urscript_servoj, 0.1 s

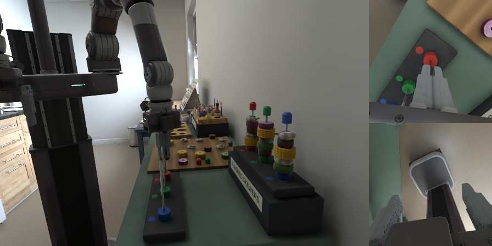R joints -17 11 29 126 0 15 32, 309 -114 231, 0 0 -100, -26 -97 0, 94. L joints 6 34 48 77 0 21 -11, 435 230 104, -1 0 -100, 9 100 0, 5. Torso joints 886. Base. Camera 921 -23 317, -81 55 -23, 57 82 -4
servoj([-0.2905, 0.1836, 0.4997, 2.1989, 0.0007, 0.2588, 0.5505]) # right
rq_move(0) # right
servoj([0.1078, 0.5932, 0.8387, 1.3520, -0.0020, 0.3640, -0.1979]) # left
rq_move(243) # left
set_torso([0.886])
set_base([0.000, 0.000, 0.0000])

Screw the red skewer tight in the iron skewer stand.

servoj([-0.2894, 0.1851, 0.4992, 2.1970, 0.0017, 0.2601, 0.5487]) # right
servoj([0.1097, 0.6061, 0.8257, 1.3429, 0.0118, 0.3768, -0.7275]) # left
rq_move(255) # left
set_base([0.000, 0.000, -0.0006])
